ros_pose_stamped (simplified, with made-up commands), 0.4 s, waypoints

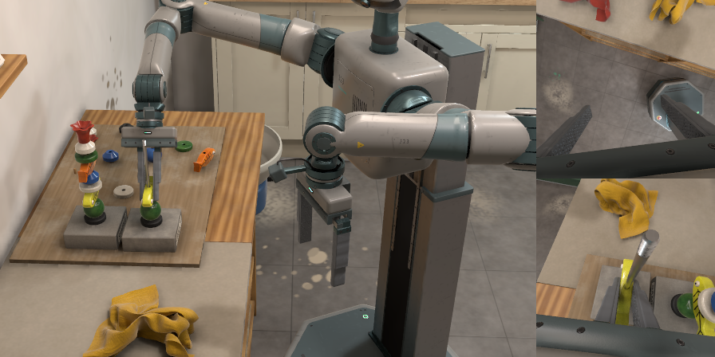R 631 -74 996, 21 49 -84, 92 -39 0, 20. L 444 478 1148, 0 0 -100, 0 -100 0, 128. Base. Camera 968 1493 2018, -32 -79 -52, -92 38 0
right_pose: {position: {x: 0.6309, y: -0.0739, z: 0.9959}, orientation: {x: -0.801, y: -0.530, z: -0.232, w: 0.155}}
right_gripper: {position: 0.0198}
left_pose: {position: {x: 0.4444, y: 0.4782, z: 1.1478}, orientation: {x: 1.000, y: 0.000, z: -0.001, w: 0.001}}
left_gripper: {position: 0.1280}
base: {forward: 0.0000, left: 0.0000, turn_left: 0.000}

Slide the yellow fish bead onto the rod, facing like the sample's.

right_pose: {position: {x: 0.6303, y: -0.0740, z: 0.9944}, orientation: {x: -0.800, y: -0.532, z: -0.231, w: 0.151}}
right_gripper: {position: 0.0012}
left_pose: {position: {x: 0.4437, y: 0.4777, z: 1.1481}, orientation: {x: 1.000, y: 0.000, z: -0.001, w: 0.001}}
base: {forward: -0.0003, left: -0.0002, turn_left: 0.000}
